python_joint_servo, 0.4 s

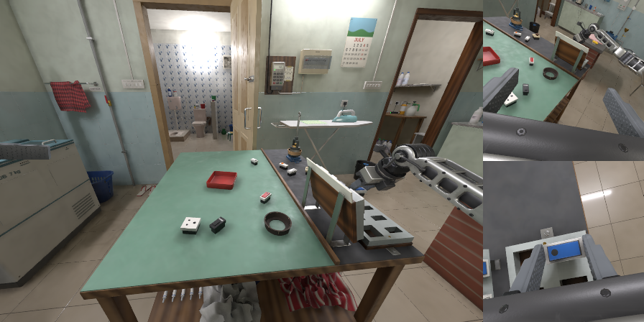R joints 53 66 -33 72 -111 71 0, 557 -540 84, 56 -5 -83, -8 -100 0, 49. L joints 36 50 20 123 -62 83 -6, 348 215 334, 35 -91 -22, -92 -37 10, 110. Torso joints 299. Base. Camera 131 -17 408, 91 -17 -39, -18 -98 0
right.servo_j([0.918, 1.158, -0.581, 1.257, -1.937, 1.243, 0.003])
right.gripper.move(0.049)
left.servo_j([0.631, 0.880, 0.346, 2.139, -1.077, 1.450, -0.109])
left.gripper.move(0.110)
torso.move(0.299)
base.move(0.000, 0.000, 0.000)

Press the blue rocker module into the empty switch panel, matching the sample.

right.servo_j([0.880, 1.161, -0.583, 1.260, -1.931, 1.208, 0.012])
right.gripper.move(0.039)
